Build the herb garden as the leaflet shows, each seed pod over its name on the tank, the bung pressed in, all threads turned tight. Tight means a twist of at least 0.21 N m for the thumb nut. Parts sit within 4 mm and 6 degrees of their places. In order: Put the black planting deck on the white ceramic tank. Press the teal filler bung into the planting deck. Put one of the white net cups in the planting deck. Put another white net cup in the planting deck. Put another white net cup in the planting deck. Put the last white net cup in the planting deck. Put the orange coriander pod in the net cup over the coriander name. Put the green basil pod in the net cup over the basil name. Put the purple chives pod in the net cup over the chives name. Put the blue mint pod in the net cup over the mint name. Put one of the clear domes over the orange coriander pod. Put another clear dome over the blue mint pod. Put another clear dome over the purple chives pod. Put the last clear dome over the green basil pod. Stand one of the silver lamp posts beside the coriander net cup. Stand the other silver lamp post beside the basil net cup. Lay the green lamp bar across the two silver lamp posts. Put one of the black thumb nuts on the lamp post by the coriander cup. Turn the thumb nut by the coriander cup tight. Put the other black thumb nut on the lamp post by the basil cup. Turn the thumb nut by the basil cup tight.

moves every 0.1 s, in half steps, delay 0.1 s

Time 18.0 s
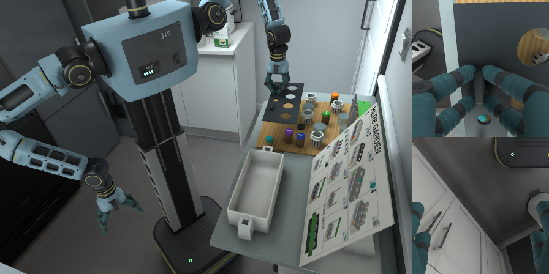C539 R400696390500600500581500558112t519434631i519566631m481566631r481434631e343590390 L552655502500600501593500464004t519509630i519488630m481489630r481510630e531540543

L473490369
L467496369
L463500371
L461502371
L455506371
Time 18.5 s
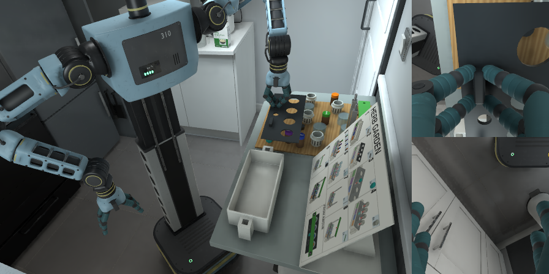C539 R400696390500600500581500558112t519434631i519566631m481566631r481434631e343590390 L547654474500600501593501464004t519509630i519488630m481489630r481510630e546560539

L451508373
L444512375e513688395
L438514378
L436518381
L433520387
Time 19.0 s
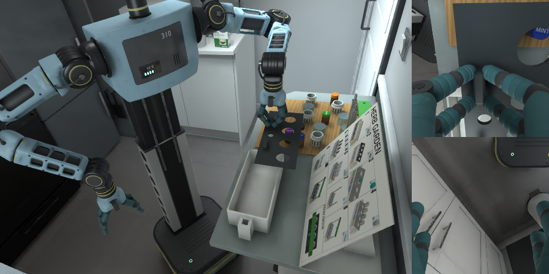C539 R400695390500600500581500558112t519434631i519566631m481566631r481434631e343590390 L537656447499600501594501465004t519509630i519488630m481489630r481510630e553600521

L440522401
L446524419
L460522445
L475520468
L488512487t500467475i500547454r500455457
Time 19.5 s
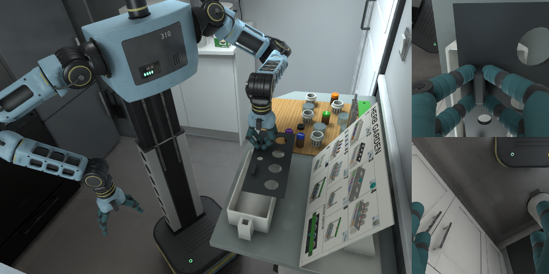C539 R400696390500600500581500558112t519434631i519566631m481566631r481434631e343590390 L525661426500600501594501465004t519509630i519488630m481489630r481510630e548616498

hold
hold
hold
hold
L500498503498500499500
L496500499
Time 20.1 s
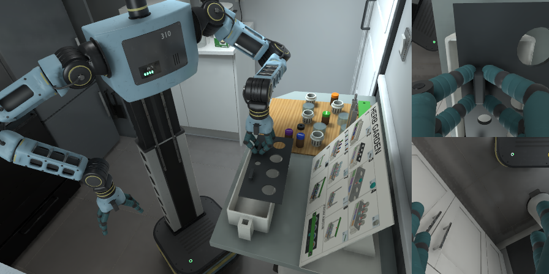C539 R400696390500600500581500558112t519434631i519566631m481566631r481434631e343590390 L523662424500600501593500464004t519509630i519488630m481489630r481510630e547617496

L487502494497500500500
L475508486496502499500
L461512477496504499500
L458516475496504499500
L464518480
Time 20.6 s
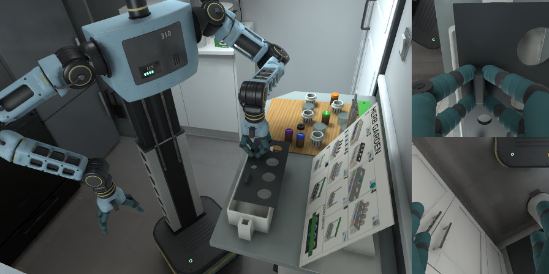C539 R400696390500600500581500558112t519434631i519566631m481566631r481434631e343590390 L519664421500600499593499463004t519509630i519488630m481489630r481510630e546619494

L476520488496502499500
L488520495
L496518502
L499514504
L502510504
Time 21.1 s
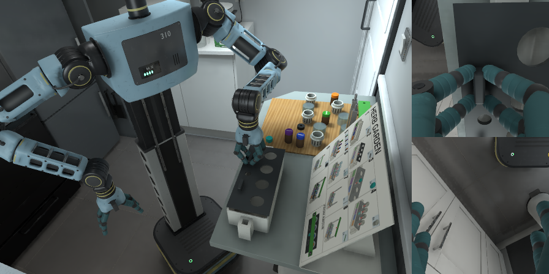C539 R400696390500600500581500558112t519434631i519566631m481566631r481434631e343590390 L515669419501600498593498462004t519509630i519488630m481489630r481510630e543622491

L500510503
L500512503
L500514503
L500514503
L502512504
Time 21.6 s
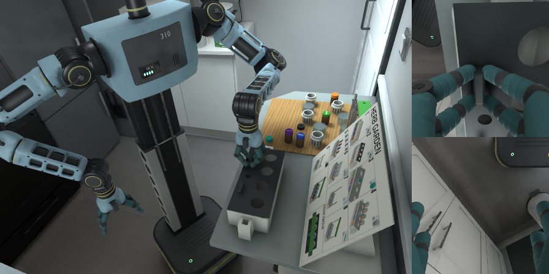C539 R400696390500600500581500558112t519434631i519566631m481566631r481434631e343590390 L515671419501600498593498462004t519509629i519488630m481489630r481510630e543622491

hold
hold
hold
L502502504
L502492504
L502472504
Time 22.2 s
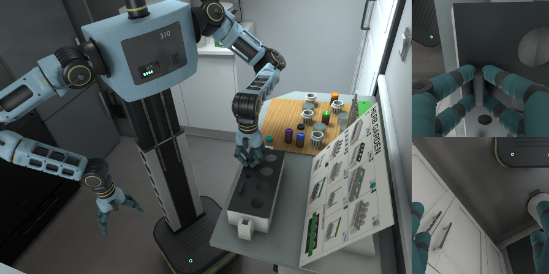C539 R400696390500600500581500558112t519434631i519566631m481566631r481434631e343590390 L515671419501600497592498462004t519509629i519488630m481489630r481510630e543622491

L503454505500500503500t500467477i500547453m500547453
L515452513499500504500
L530462520500500506500
L540478524502500507500
L543490524502500507500
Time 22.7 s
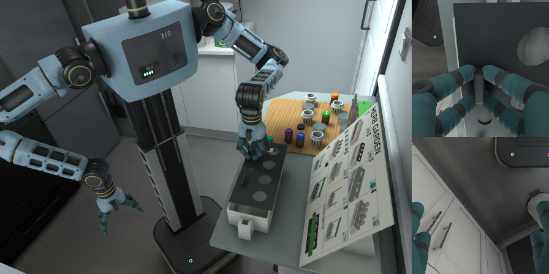C539 R400696390500600500581500558112t519434631i519566631m481566631r481434631e343590390 L518664421499600498593500462004t519509630i519488630m481489630r481510630e545620492

L535496517500500506500
L524498512500500506500
L513498509500500503500
hold
hold
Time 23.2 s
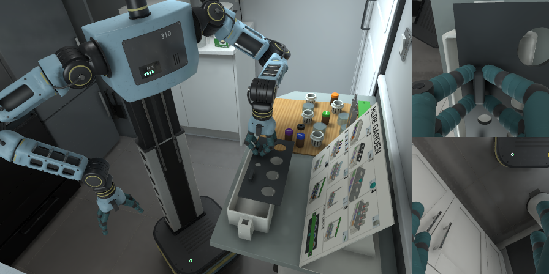C539 R400696390500600500581500558112t519434631i519566631m481566631r481434631e343590390 L524663423495600499592505462004t519509630i519488630m481489630r481510630e547617497

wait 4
L499498504
hold
hold
hold
L491502498498500499500
L480504493
L463508484498500496500
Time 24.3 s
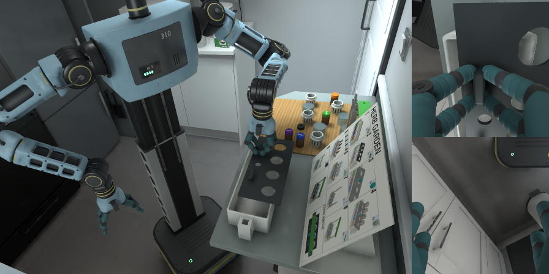C539 R400696390500600500581500558112t519434631i519566631m481566631r481434631e343590390 L524664424495600499592504462004t519509630i519488630m481489630r481510630e547617497

L453510481498500496500
L458514482497500495500
L466516487
L481516494
L493516499
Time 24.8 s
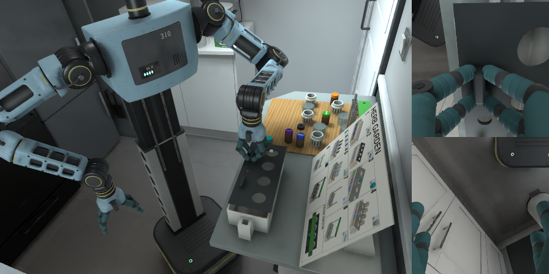C539 R400696390500600500581500558112t519434631i519566631m481566631r481434631e343590390 L516666420498600498592501462004t519509630i519488630m481489630r481510630e544621492

L499512502
L500510503
L500508503
L499510502
L500512503
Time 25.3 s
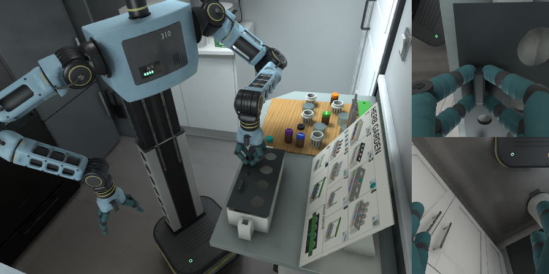C539 R400696390500600500581500558112t519434631i519566631m481566631r481434631e343590390 L515669419498600498593501462004t519509630i519488630m481489630r481510630e543622492

L500516503
L500514503
L500516503
hold
Lt500466474i500547455m500547454r500455455
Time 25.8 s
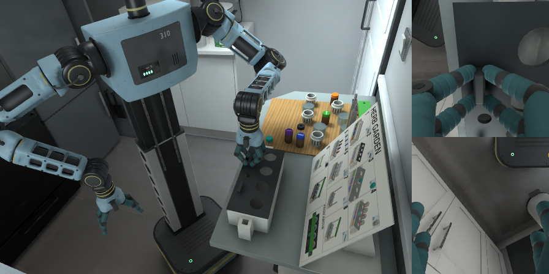C539 R400696390500600500581500558112t519434631i519566631m481566631r481434631e343590390 L515670419499600499592501462004t519509630i519488630m481489630r481510630e543622491

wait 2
L502508504
L502498504
L502480504
L505460504
L516454512
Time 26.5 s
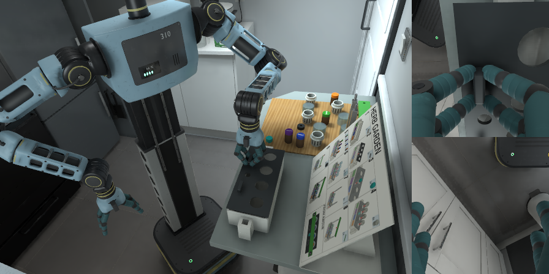C539 R400696389500600500581500558112t519434631i519566631m481566631r481434631e343590390 L515669419498600499592501462004t519509629i519488630m481489630r481510630e543622491

L528462519496500499500
L539478523494500500500
L541490522
L536496520497498500500
L525498514
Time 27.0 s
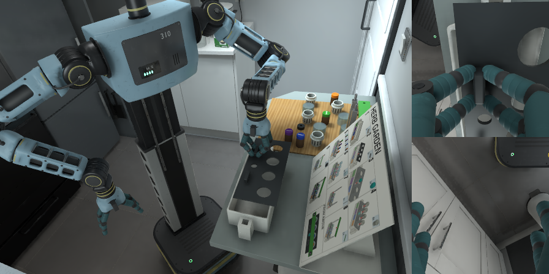C539 R400696390500600500581500558112t519434631i519566631m481566631r481434631e343590390 L521663422498600496593501462004t519509629i519488630m481489630r481510630e547618496

L512498508
hold
hold
hold
L490500499
L480504493
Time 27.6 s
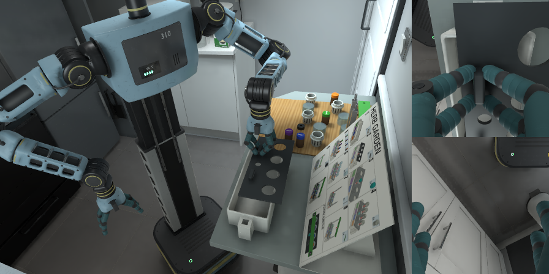C539 R400696390500600500581500558112t519434631i519566631m481566631r481434631e343590390 L524663423498600496593500463004t519509629i519488630m481489630r481510630e548617498

L462508483502500501500
L451512477
L453514478
L465516486500500500500
L480516493500500500500
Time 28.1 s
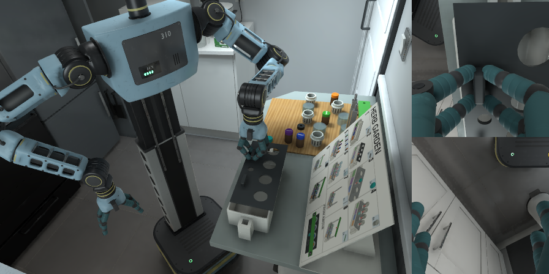C539 R400696390500600500581500558112t519434631i519566631m481566631r481434631e343590390 L517665420497600498593501463004t519509629i519488630m481489630r481510630e545620492

L493516499
L499512502
L500510503
L500508503
L500510503
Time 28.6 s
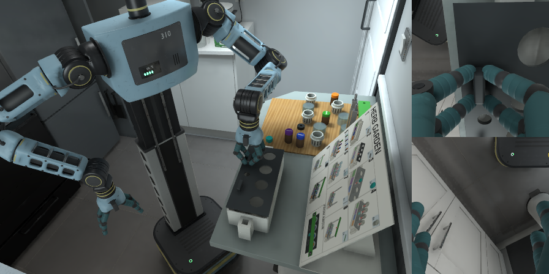C539 R400696390500600500581500558112t519434631i519566631m481566631r481434631e343590390 L514669419497600498593502463004t519509629i519488630m481489630r481510630e543622491

L500512503
L499514504
L499512504
L500508503
hold
